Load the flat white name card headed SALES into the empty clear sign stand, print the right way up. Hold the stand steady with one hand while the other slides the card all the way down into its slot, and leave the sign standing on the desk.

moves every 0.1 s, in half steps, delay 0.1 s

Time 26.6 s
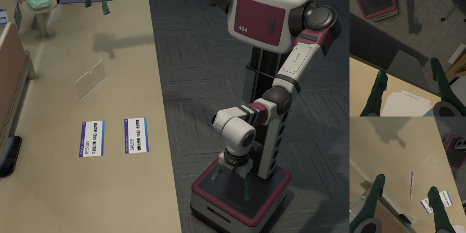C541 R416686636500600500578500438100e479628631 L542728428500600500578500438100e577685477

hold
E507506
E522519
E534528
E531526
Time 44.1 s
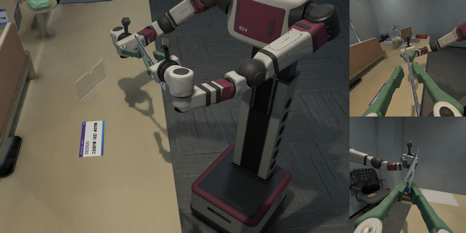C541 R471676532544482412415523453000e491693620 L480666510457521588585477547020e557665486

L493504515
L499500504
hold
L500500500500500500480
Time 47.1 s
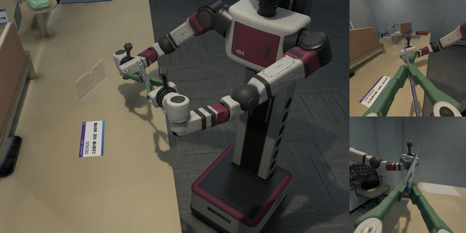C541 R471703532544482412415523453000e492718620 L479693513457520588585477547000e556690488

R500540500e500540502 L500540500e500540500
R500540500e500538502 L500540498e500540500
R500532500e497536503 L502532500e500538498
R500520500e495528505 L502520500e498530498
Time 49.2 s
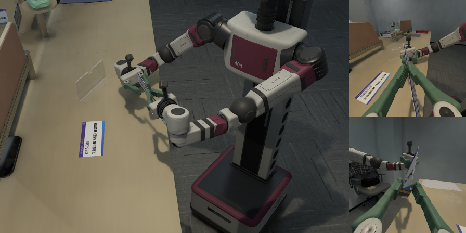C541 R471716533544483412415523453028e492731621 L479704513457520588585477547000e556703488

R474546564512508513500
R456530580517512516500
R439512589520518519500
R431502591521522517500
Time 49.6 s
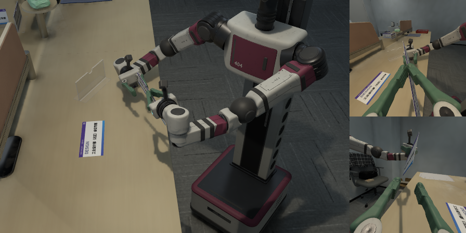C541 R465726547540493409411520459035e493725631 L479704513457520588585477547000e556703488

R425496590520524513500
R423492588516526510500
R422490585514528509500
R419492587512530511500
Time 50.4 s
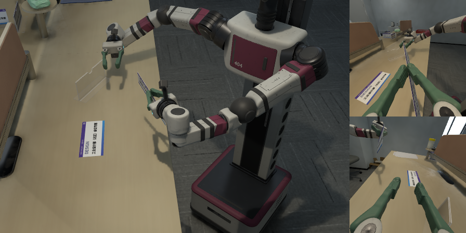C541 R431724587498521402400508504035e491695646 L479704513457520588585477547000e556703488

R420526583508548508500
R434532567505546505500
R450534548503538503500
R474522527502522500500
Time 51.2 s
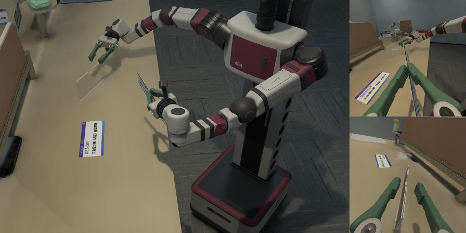C541 R412731608457528414410500544035e494698647 L479704513457521588585477547000e556703488

R498522500500500500489
R498546500
R498560500500502500500
R498562500
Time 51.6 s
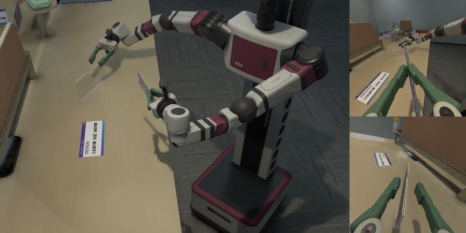C541 R412736608457527414410500544035e493705645 L479703513457521588585477547000e556703488

R498556498
R500548498
R500528498
R500510500
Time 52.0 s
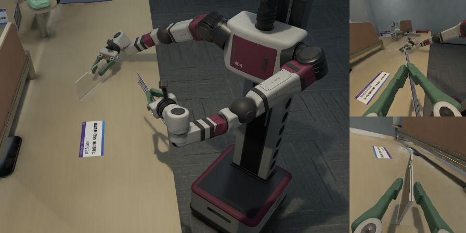C541 R411749607457527414411500545024e490716635 L479704513457521588585477547000e556703488

hold
R502498500500500500476
hold
hold
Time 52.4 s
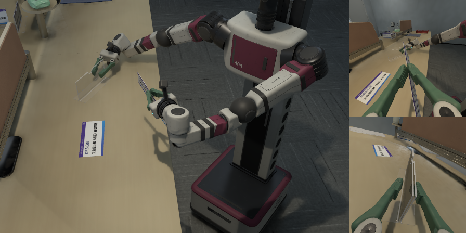C541 R412750607457527414411500545024e490717634 L479704513457521588585477547000e556703488

hold
R500500500
hold
hold
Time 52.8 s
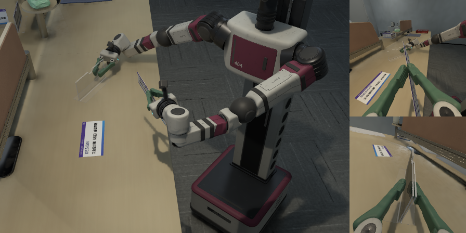C541 R412750607457527414411500545007e490717634 L479704513457521588585477547000e556703488

hold
hold
hold
R500496500
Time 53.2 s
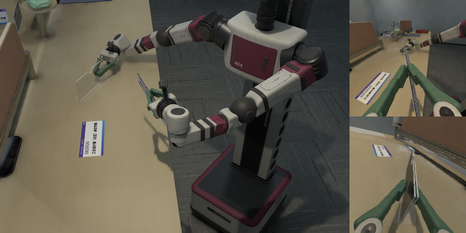C541 R412750607457527414411500545004e490717634 L479704513457521588585477547000e556703488

R500478500
R500456502
R502442500
R502436500
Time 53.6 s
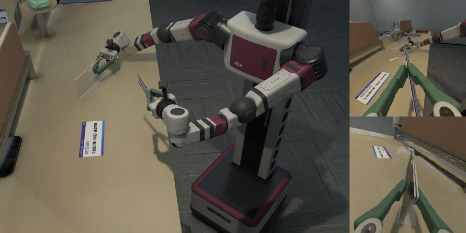C541 R411745607457528414411500545004e491713639 L479704513457521588585477547000e556703488

R502442498
R502454498
R500474500
R500490500
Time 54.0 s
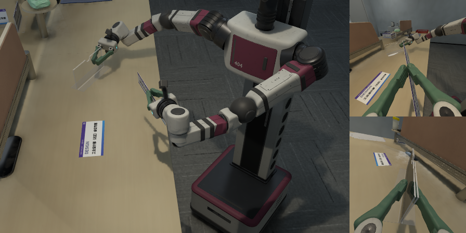C541 R412733607457528414411500545004e494700647 L479704513457521588585477547000e556703488

hold
R500500500500500500500
hold
hold
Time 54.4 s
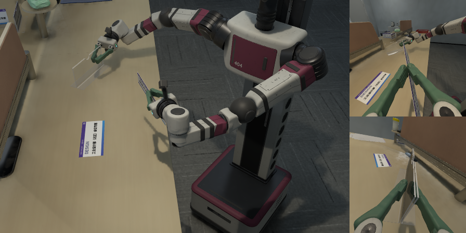C541 R411732607457528414411500545004e493699647 L479704513457521588585477547000e556703488

R513498470500486500500 L505480487491500496500
R528496437500472500500 L508458475479500493500
R540492412500462500500 L510440463471500492500
R547490400500456500500 L514430456465496490500
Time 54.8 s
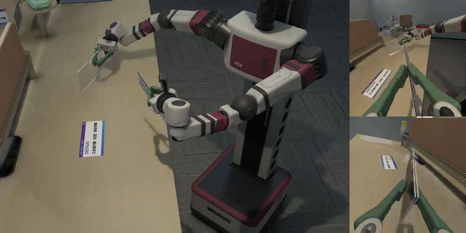C541 R416732596473528408404500528004e491702644 L480696508458534584584480550000e555694484

R549488396500454500500 L514422454461492489500
R553486397498454500500 L514420454461490489500
R555484399498456500500 L516422454461486491500
R555482399500458500500 L518428457462484494500
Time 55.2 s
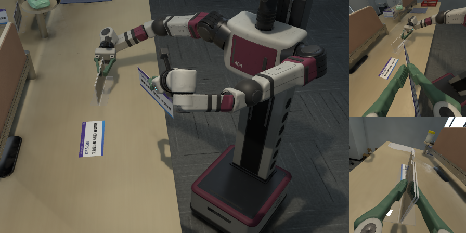C541 R426730575501528404400500499004e486705637 L483681499456557570580488559000e555679481

R557480400500458500500 L514440464470486495500
R558478402500458500500 L510454474478488497500
R556476402500462500500 L505476485488494499500
R556474404500464500500 L501492494496498499500
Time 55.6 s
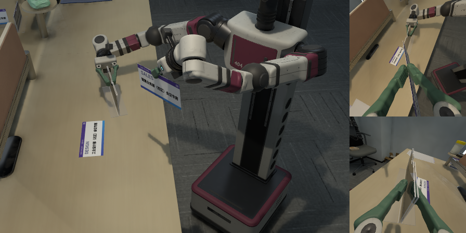C541 R438726554531528409405500468004e479710625 L485669492452571552573500568000e558664479

R558472406498464500500 L500500498
R560468407498466500500
R559464409500470500500
R556462414500474502500 L502502500
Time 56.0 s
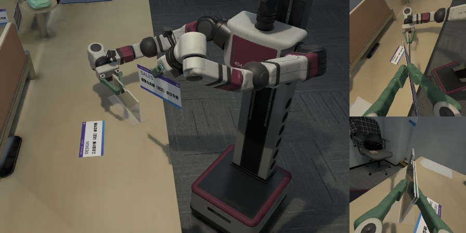C541 R451720533553528420417500445004e473715608 L485669491452572551573500569000e558663480

R546466430500478502500 L502512502
R536472449500484500500 L500524502
R519484471498492500500 L500528500
R506494491498498500500 L502526500
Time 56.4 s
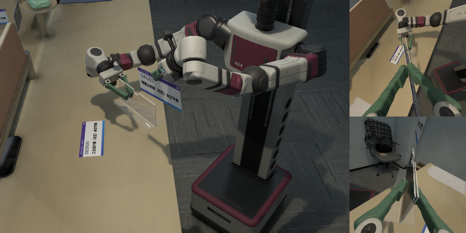C541 R460713519564529429426500433004e471715592 L485672491452571551573500569000e558666479

L502514502
hold
L502500502
hold
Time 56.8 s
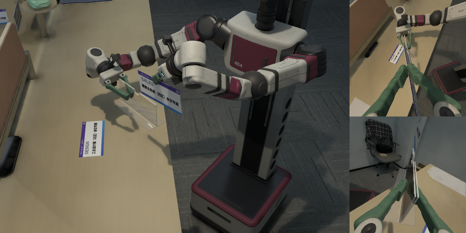C541 R460713519564528429426500433004e471715591 L485675492452571551573500569000e558670478

L500500500
hold
hold
L500504500
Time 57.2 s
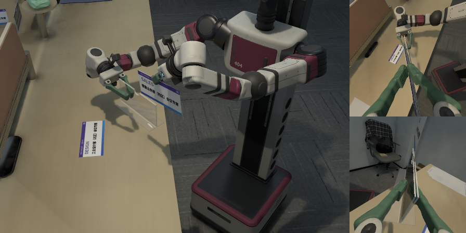C541 R460713519564528429426500433004e471715591 L485675492452571551573500569000e558670478

L500508500500502502500
L502508498
L505506497500500500500
L507504495
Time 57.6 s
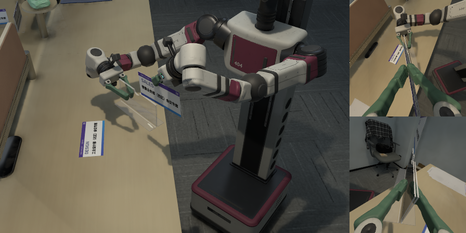C541 R460713519564528429426500433004e471715591 L485676492452571551573500568000e558672478

R500498502 L510502494
L510500492
L508500492
L506500491
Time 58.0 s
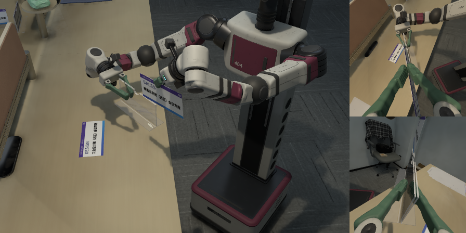C541 R460713519564528429426500433004e471715591 L487677490452571551573500568000e558674477

L506502489
L508502492
L510502494
L507504495
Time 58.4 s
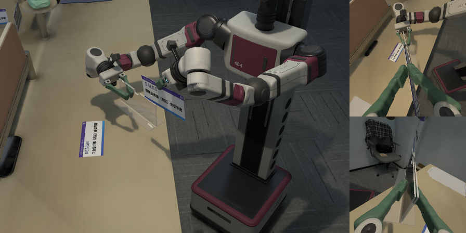C541 R460713519564528429426500433004e471715591 L488677488452571551573500568000e559674476

L505506497
hold
hold
hold
L497508505503500503500
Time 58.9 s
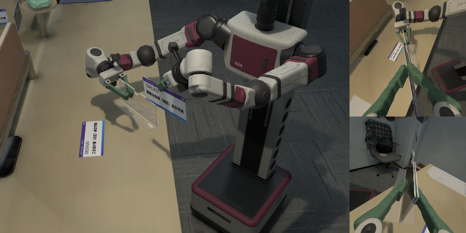C541 R460713519564528429426500433004e471715591 L489678487452571551573500568000e560675475

L494516509507500506500
L490524510510500508500
L489528512512500511500
L486526517512500511500
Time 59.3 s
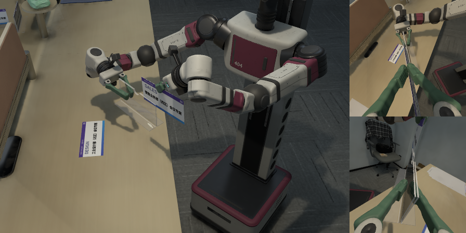C541 R460713519564528429426500433004e471715591 L488682489450567554573500568000e560681475

L481520522510500508500
L475514529507500506500
L468512536503500505500
L462510541
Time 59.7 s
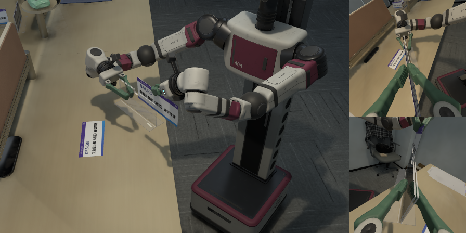C541 R460713519564528429426500433004e471715591 L484686494446559559573499568000e559688477

L460508544498500500500
L459508546497500497500
L457510546497498497500
L460510542497498497500
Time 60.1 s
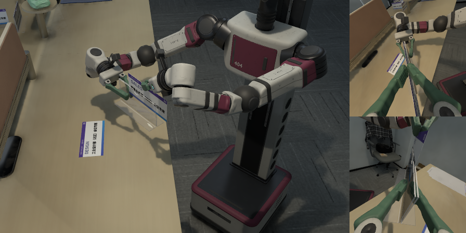C541 R460713519564528429426500433004e471715591 L475689503446560559574500568000e554686484

L468508536
L476506525498500500500
L484504517498500500500
L494502509
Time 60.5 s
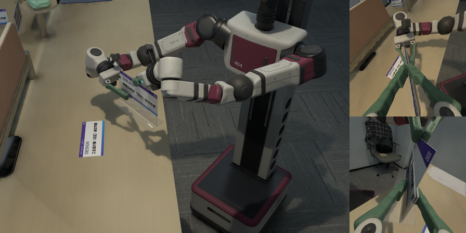C541 R460713519564528429426500433004e471715591 L467691511447562558573500568000e550680490

hold
hold
hold
hold
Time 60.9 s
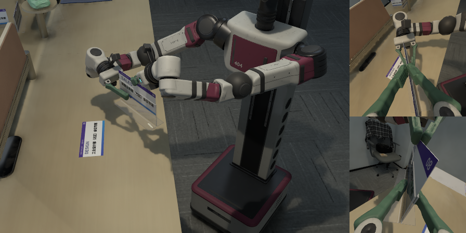C541 R460713519564528429426500433004e471715591 L466691512447562557573500568000e549680491

L500514500500500498500
L500528498
L500534498
L500534500
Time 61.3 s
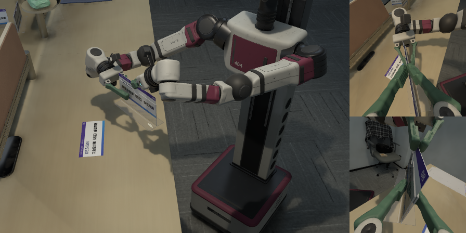C541 R460713519564528429426500433004e471715591 L466695512447563557573499568000e550681491

L500528500
R502498500 L502520500
L502514500
L500512500
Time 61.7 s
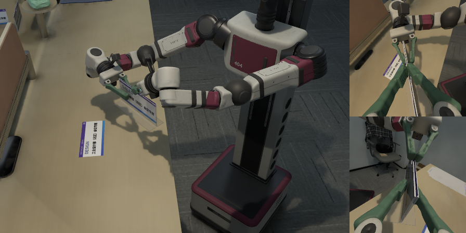C541 R460713519564529429426500433004e471715591 L466701512447563557573499568000e550686491

L500508500
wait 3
L500500500500500500512
hold
hold
